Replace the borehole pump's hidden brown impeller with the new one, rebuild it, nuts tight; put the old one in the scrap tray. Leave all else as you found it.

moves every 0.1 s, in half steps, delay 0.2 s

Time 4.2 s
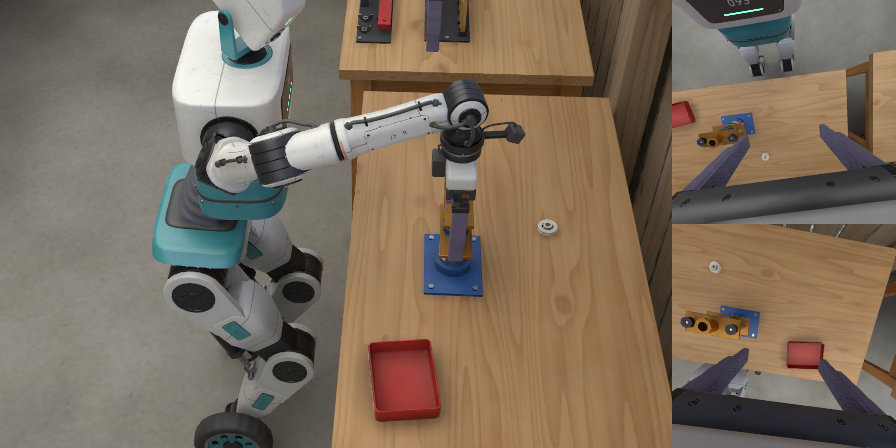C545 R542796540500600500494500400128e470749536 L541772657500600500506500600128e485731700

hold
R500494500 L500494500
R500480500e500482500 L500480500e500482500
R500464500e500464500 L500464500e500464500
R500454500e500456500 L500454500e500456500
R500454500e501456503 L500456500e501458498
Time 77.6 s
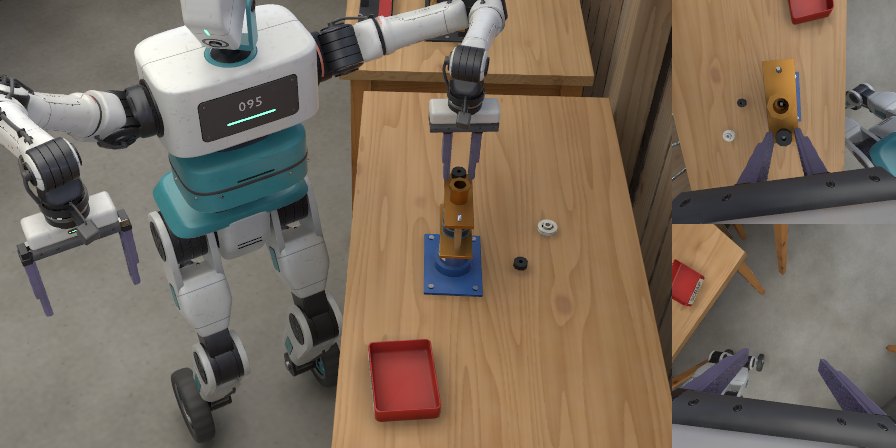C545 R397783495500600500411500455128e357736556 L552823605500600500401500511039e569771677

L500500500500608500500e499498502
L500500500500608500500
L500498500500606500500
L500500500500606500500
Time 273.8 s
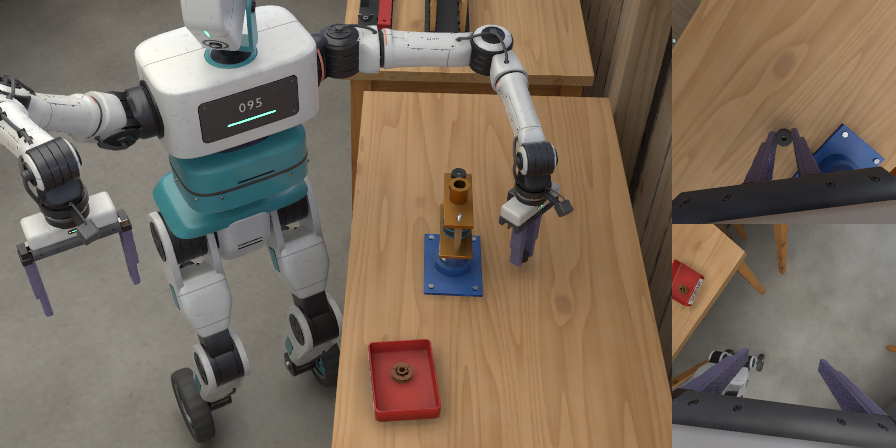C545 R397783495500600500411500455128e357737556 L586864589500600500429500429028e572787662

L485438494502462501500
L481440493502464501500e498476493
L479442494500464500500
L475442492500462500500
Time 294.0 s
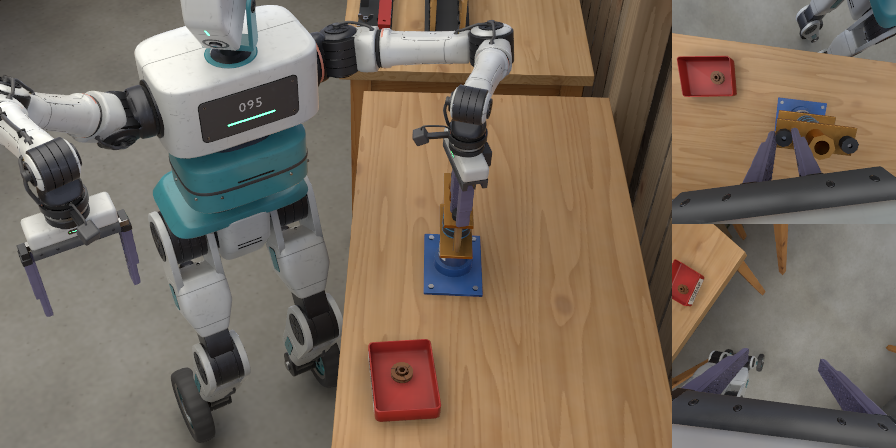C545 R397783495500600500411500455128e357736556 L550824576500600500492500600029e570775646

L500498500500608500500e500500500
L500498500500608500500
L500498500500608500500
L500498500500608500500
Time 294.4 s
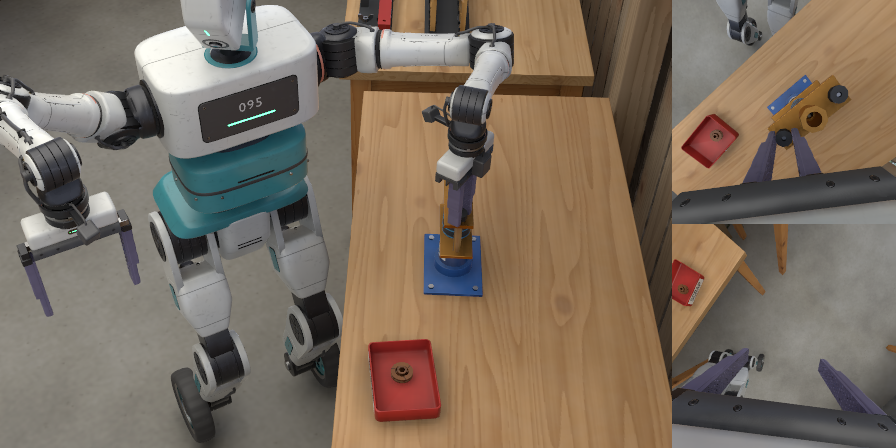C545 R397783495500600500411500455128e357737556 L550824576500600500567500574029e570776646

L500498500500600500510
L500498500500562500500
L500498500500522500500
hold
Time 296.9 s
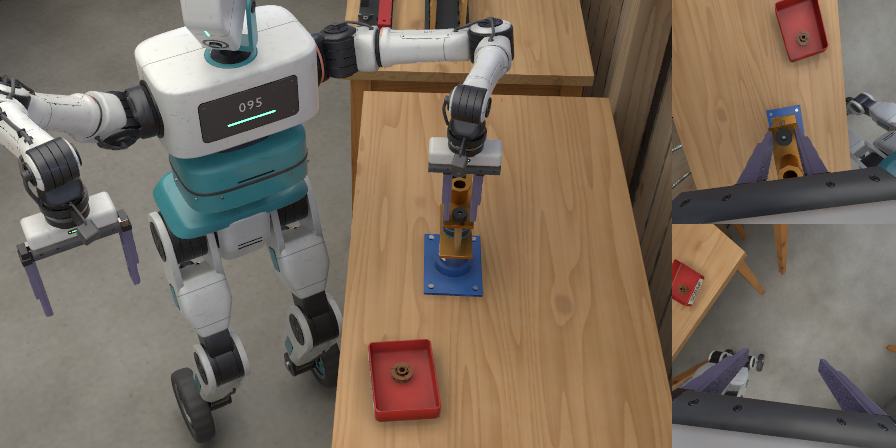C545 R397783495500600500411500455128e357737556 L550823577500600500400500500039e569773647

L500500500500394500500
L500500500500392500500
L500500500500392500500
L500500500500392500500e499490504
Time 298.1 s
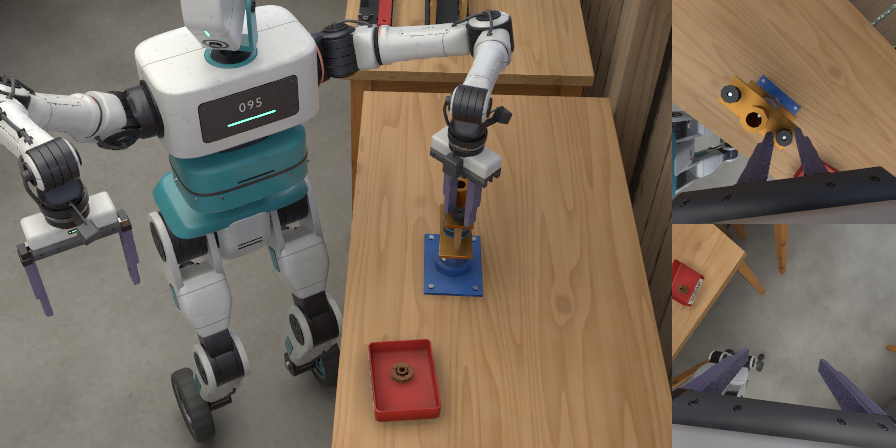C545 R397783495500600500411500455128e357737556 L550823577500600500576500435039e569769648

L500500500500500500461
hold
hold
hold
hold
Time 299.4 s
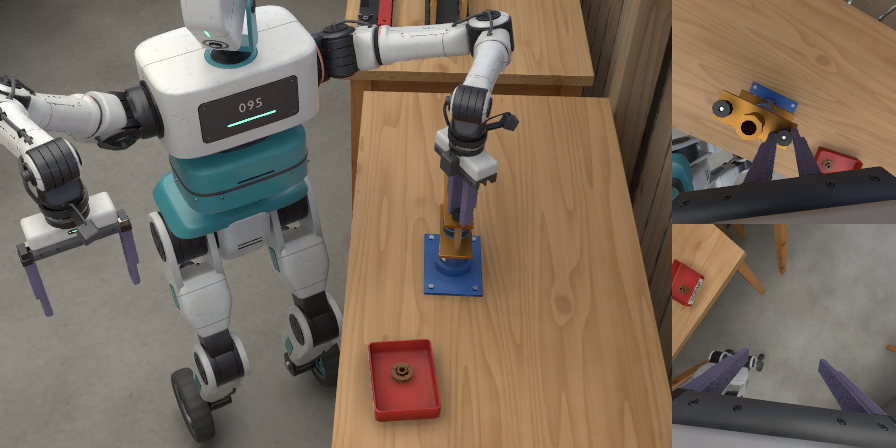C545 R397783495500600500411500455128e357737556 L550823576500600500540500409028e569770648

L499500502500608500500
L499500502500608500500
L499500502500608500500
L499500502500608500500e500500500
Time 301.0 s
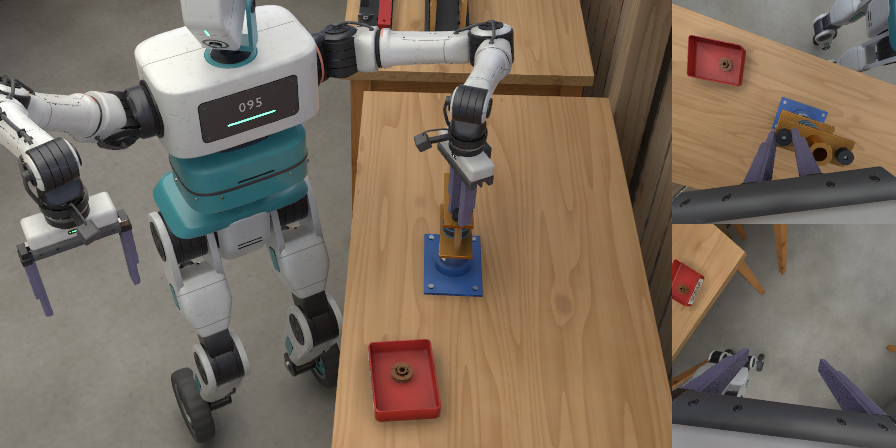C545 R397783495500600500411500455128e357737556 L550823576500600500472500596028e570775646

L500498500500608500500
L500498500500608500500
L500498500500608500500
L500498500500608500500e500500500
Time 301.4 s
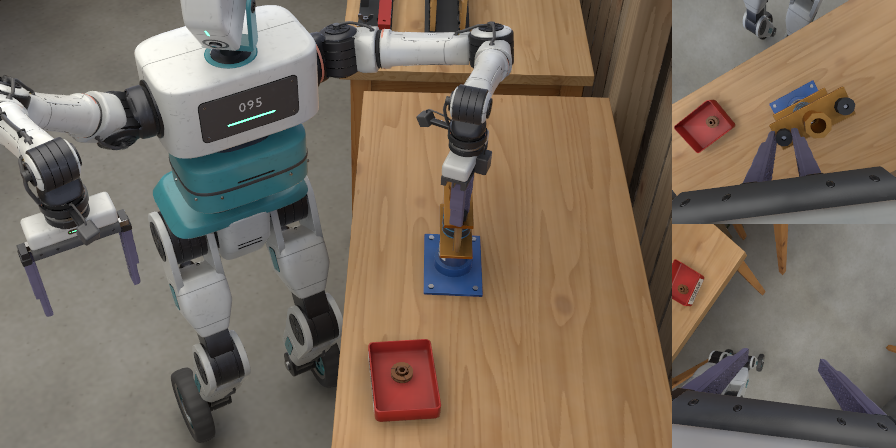C545 R397783495500600500411500455128e357737556 L550824576500600500551500586028e570776646

L500498500500608500500
L500498500500600500510
L500498500500562500500
L500498500500522500500
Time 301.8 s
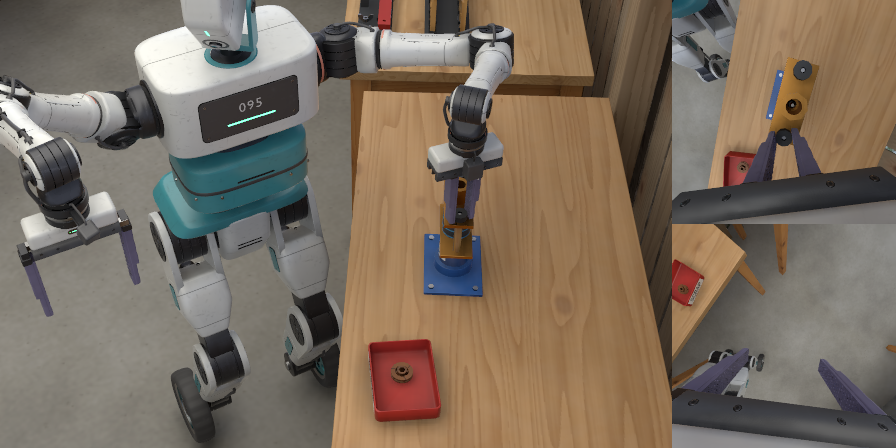C545 R397783495500600500411500455128e357737556 L550824577500600500598500522028e570777646

hold
hold
hold
hold
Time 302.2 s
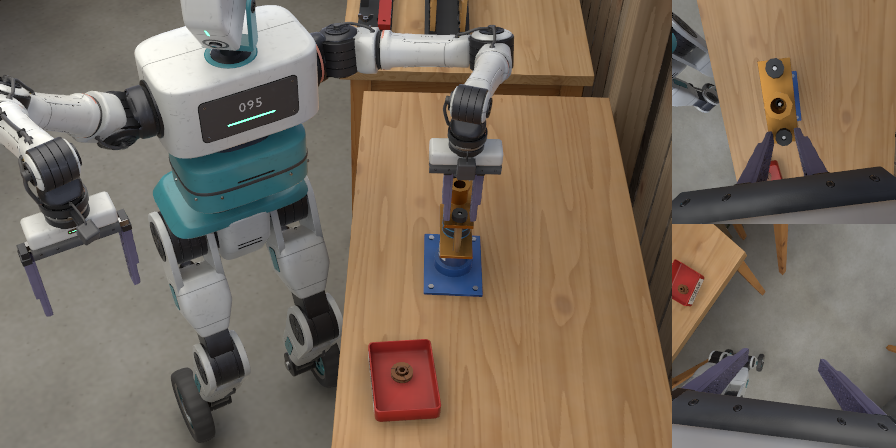C545 R397783495500600500411500455128e357737556 L550823576500600500600500494038e570777646

hold
L500500500500458500500
L500500500500416500500
L500500500500400500500e500494504
L500500500500400500500
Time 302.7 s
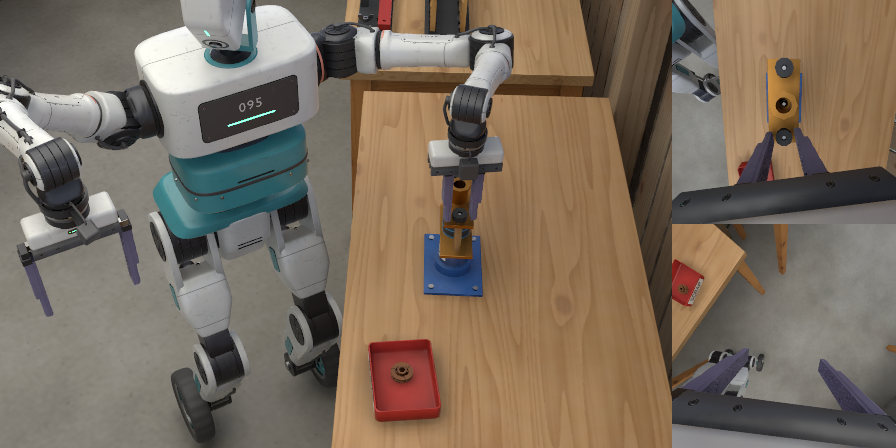C545 R397783495500600500411500455128e357737556 L550823576500600500599500516038e570777646

L500500500500400500500
L500500500500400500500
L500500500500400500500e499492502
L500500500499398502500
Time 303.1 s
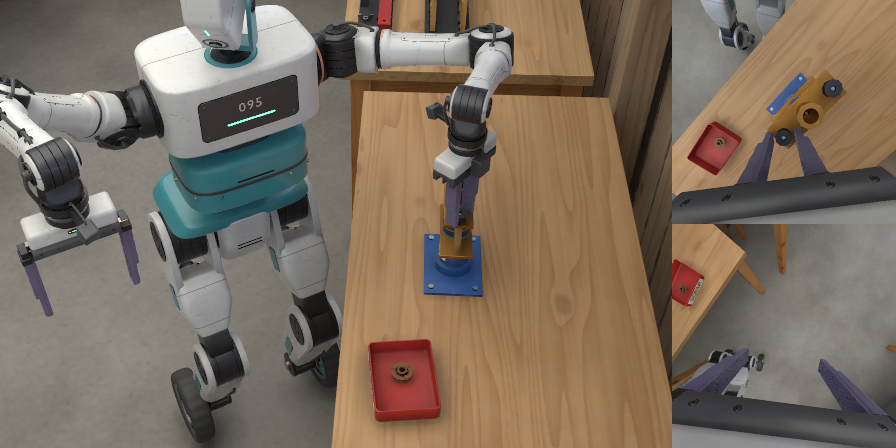C545 R397783495500600500411500455128e357737556 L550823577500600500560500580038e570776646

L500500500497398501500
L500500500500400500500
L500500500500400500500e499492502
L500500500500400500500
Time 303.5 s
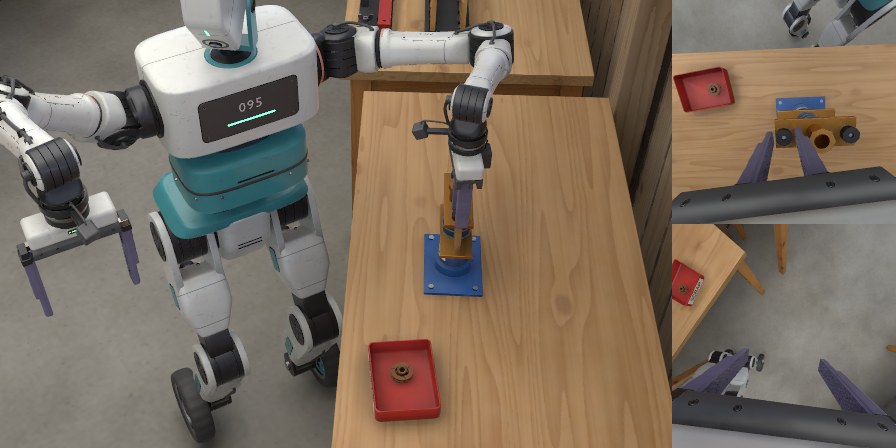C545 R397783495500600500411500455128e357737556 L550823576500600500488500599038e570775647

L500500500500400500500
L500500500500400500500
L500500500500400500500
L500500500500400500500e499488504
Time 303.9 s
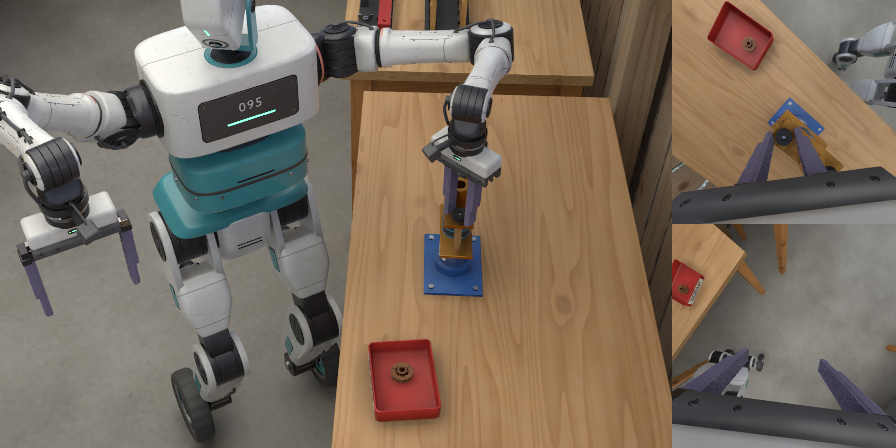C545 R397783495500600500411500455128e357736556 L550823577500600500423500564038e570774647

L500500500500400500500
L500500500500400500500
L500500500500400500500
L500500500500400500500
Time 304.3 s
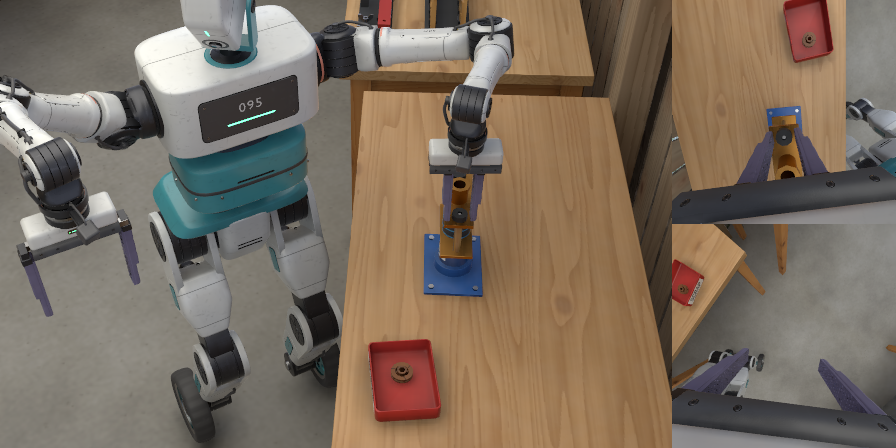C545 R396783495500600500411500455128e357737556 L550823577500600500400500493038e569772647

L500500500500400500500
L500500500500406500500
L500500500500442500500
L500500500500480500500
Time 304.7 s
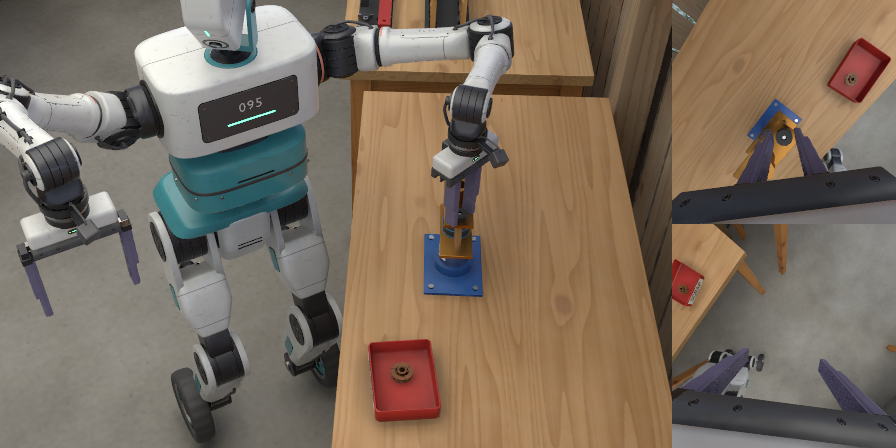C545 R397783495500600500411500455128e357737556 L550823577500600500432500427038e569772647

hold
L500500500500500500462
hold
hold
hold
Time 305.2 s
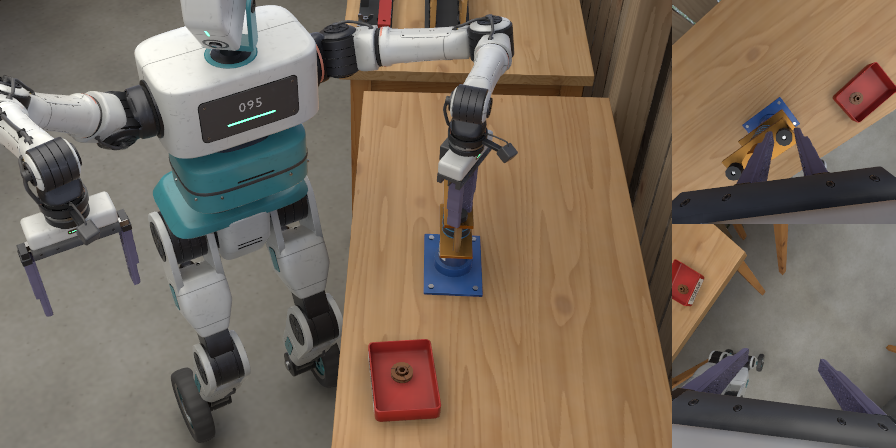C545 R397783495500600500411500455128e357737556 L550823577500600500446500416038e569772647

hold
hold
L500500500500508500500
L500500500500544500500e499494502
L500500500500584500500
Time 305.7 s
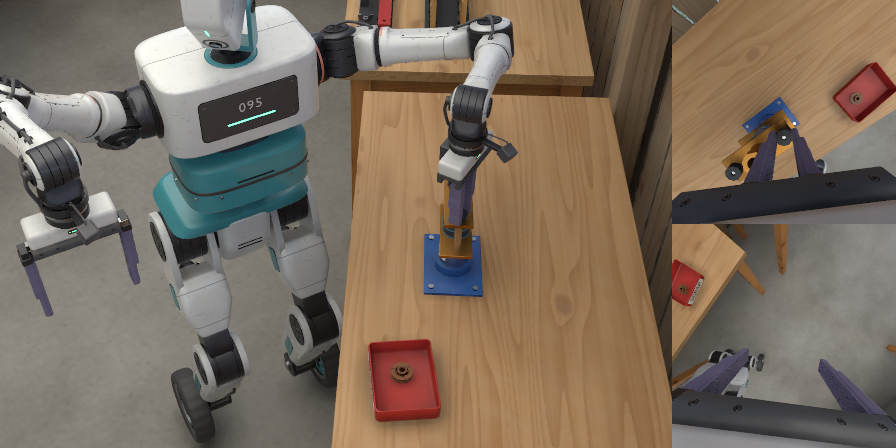C545 R397783495500600500411500455128e357737556 L550823576500600500446500416027e569772647

L500500500500602500500
L500500500500604500500
L500500500500604500500
L500500500500606500500
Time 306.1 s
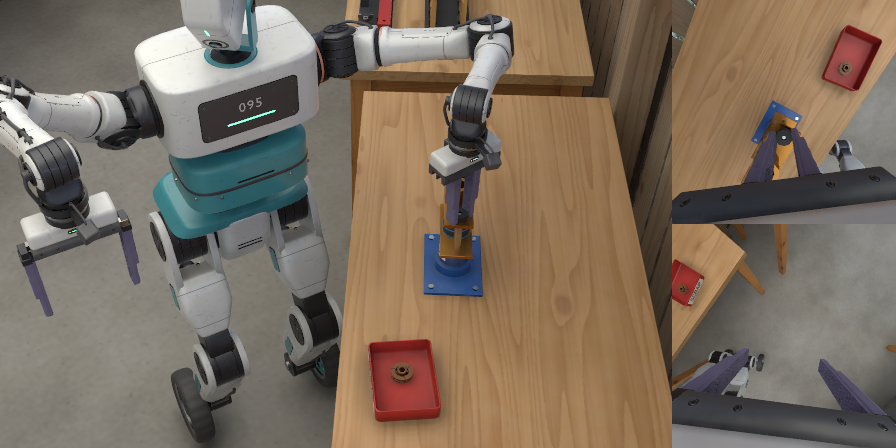C545 R397783495500600500411500455128e357737556 L550823576500600500411500455027e569772647

L500500500500606500500e501502503
L500500500500606500500
L500500500500604500500
L500500500500604500500
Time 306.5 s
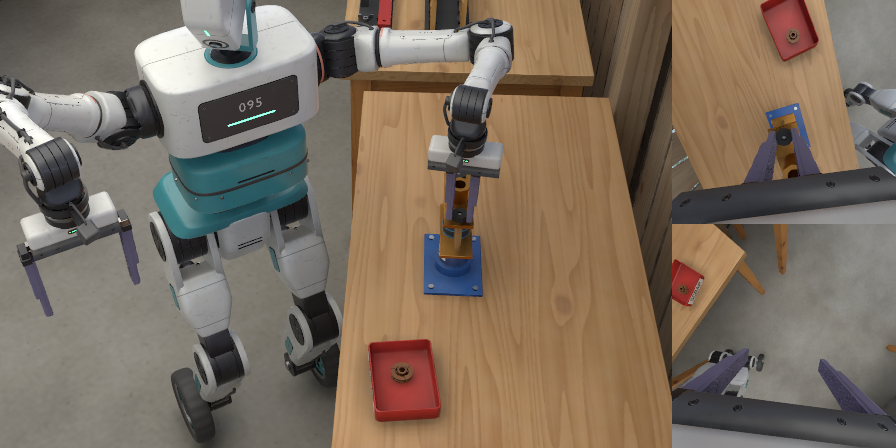C545 R397783495500600500411500455128e357737556 L550823576500600500405500532027e569773647

L500500500500606500500
L500500500500604500500e500500500
L500500500500588500500
L500500500500572500500
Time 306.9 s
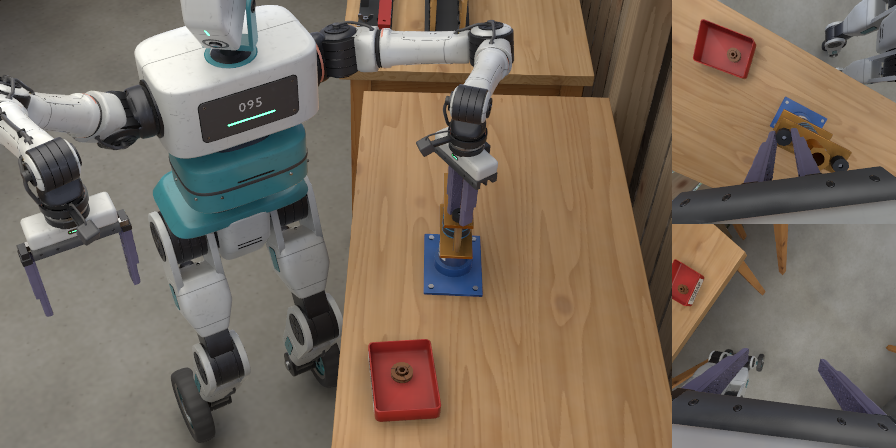C545 R397783495500600500411500455128e357737556 L550823576500600500457500590027e570775646

L500500500500564500500
L500500500500560500500
L500500500500554500500
L499500502500550500500
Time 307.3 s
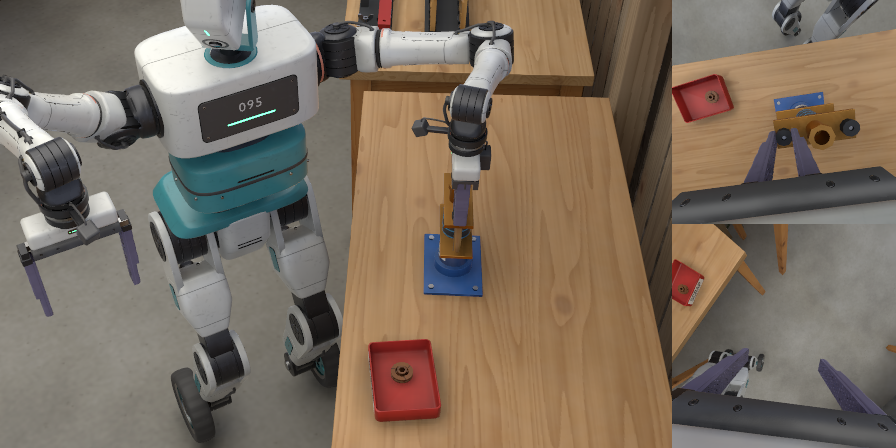C545 R397783495500600500411500455128e357736556 L550823576500600500514500599027e570775646

L499500502500546500500
L499500502500542500500
L499500502500526500500
hold
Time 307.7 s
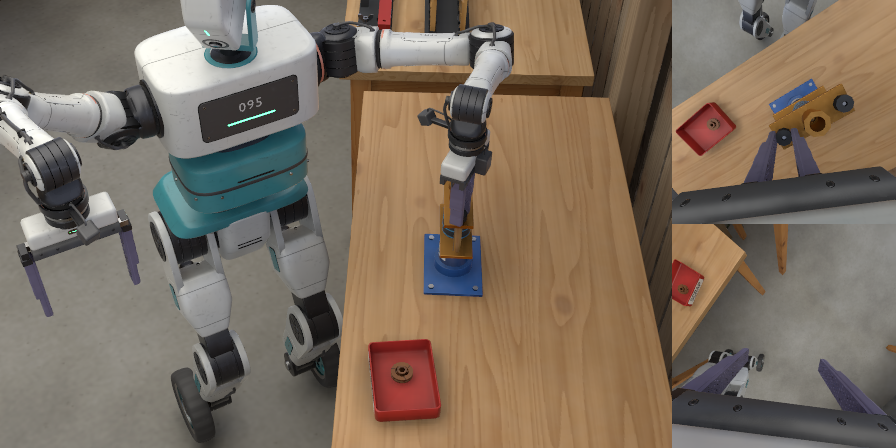C545 R397783495500600500411500455128e357736556 L550823576500600500549500587027e570776646

hold
L500500500500504500511
hold
hold
hold
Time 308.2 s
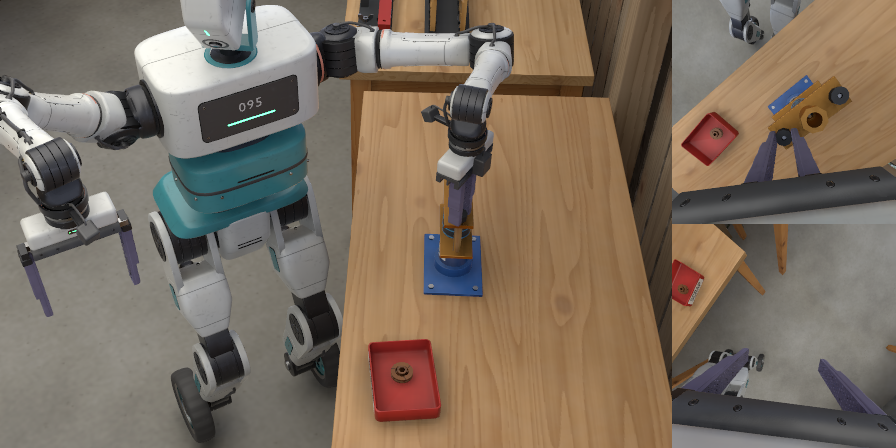C545 R397783495500600500411500455128e357736556 L550823576500600500557500582027e570776646

hold
L500498500500502500500
L500496500
L500478500
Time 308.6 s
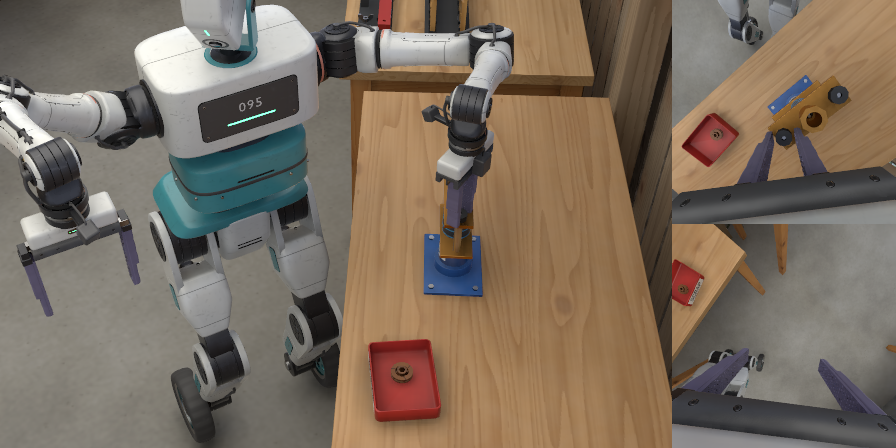C545 R397783495500600500411500455128e357736556 L550823577500600500558500581038e570776646

L500456500e495474496
L494434504e490448498
L484422509500500500540e486434503
L461432523500500500540e486438514
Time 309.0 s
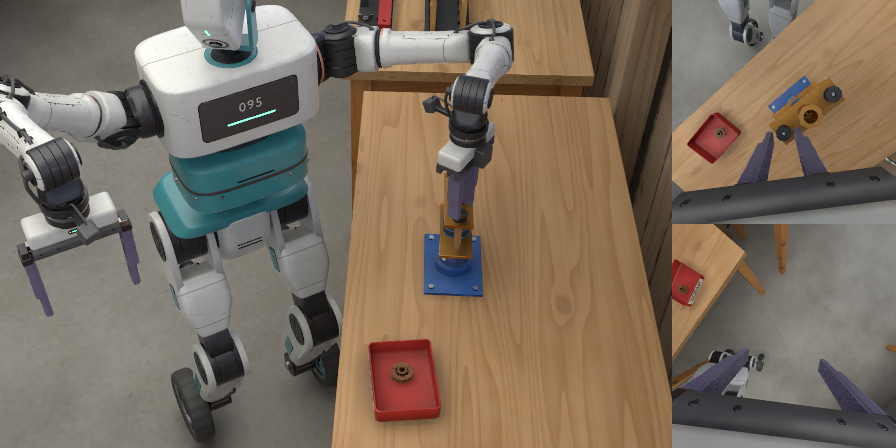C545 R397783495500600500411500455128e357736556 L550817577500600500559500581038e569774646

L438454538500500500540e491456518
L423470547500500500540e495474517
L420476550502500501522
L432482542
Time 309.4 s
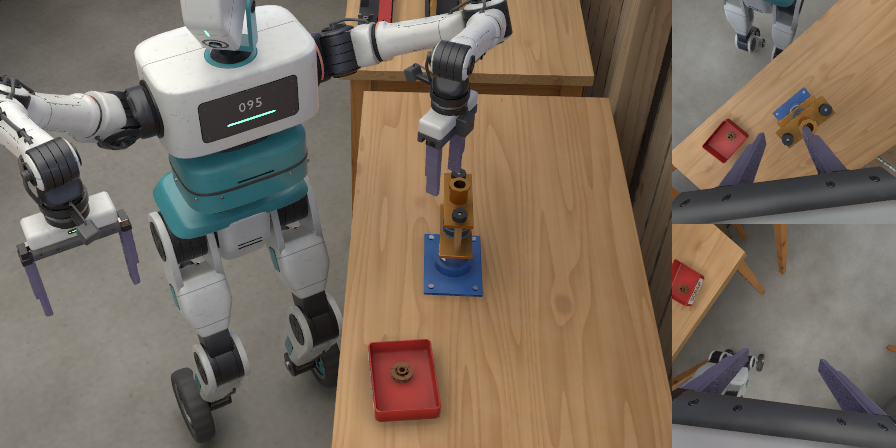C545 R397783495500600500411500455128e357737556 L540804583500600499559500581077e567761648

L452488528
L475496514
hold
hold
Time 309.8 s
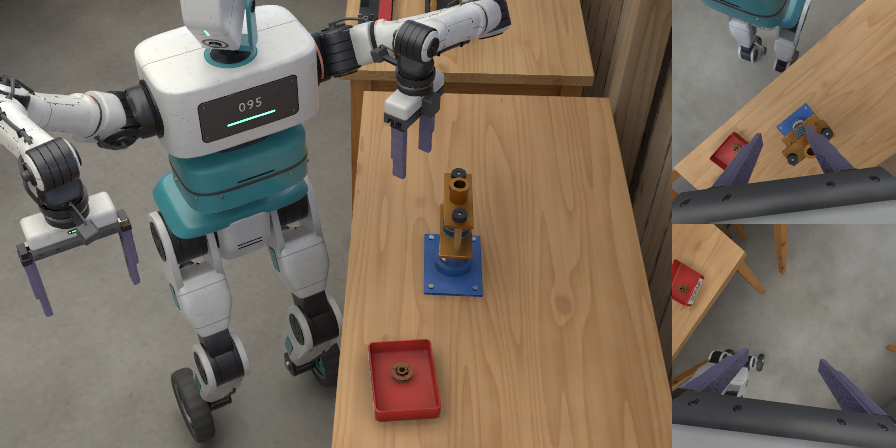C545 R396783495500600500411500455128e357737556 L527800591501600500559500581089e566758650

L500500500
hold
hold
hold
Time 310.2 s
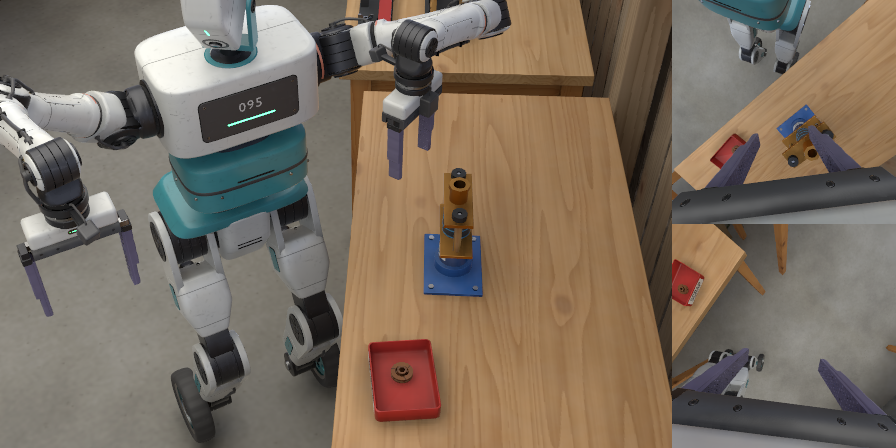C545 R397783495500600500411500455128e357737556 L527800591500600500559500581090e566758650

hold
hold
hold
hold
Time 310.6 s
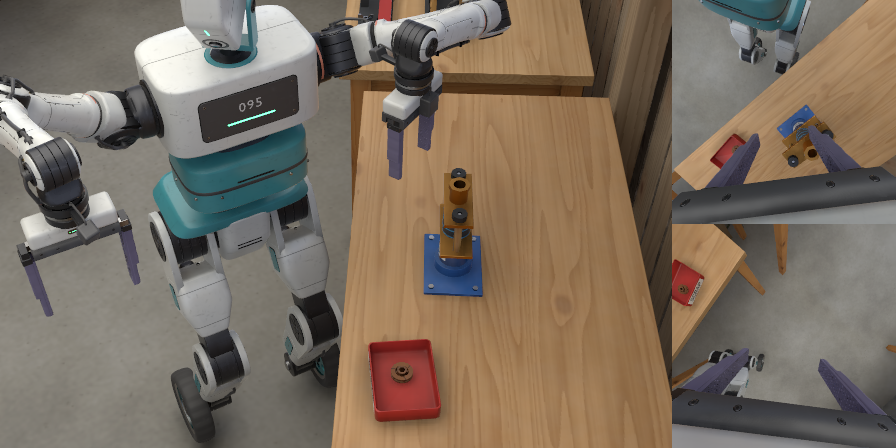C545 R397783495500600500411500455128e357737556 L527800591500600500559500581090e566758650

hold
hold
hold
hold
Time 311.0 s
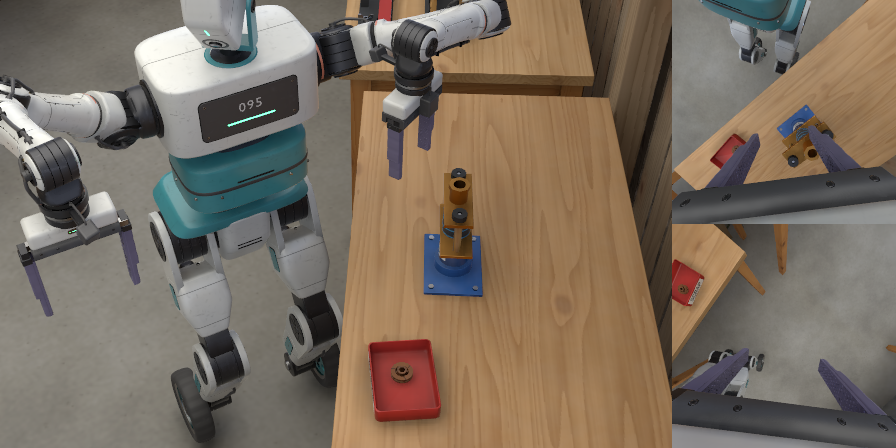C545 R397783495500600500411500455128e357737556 L527800591500600500559500581090e566758650

done
